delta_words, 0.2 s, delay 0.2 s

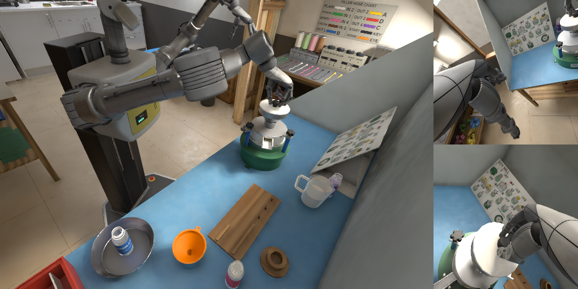R 265 385 737, 1 100 0, 98 -1 -22, 20, tips 16 32 134, 26 68 135, 7 68 135, -11 46 60. L 150 267 1190, 0 100 0, -95 0 30, 104, tips 9 10 133, 25 -112 135, 7 -113 135, -11 -113 131. Base. Camera 1464, 4 65 76, 100 -7 0

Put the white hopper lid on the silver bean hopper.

R open 12t499493500i500508500m500508500r500499502 L right 0 tipaway 0 B500500500
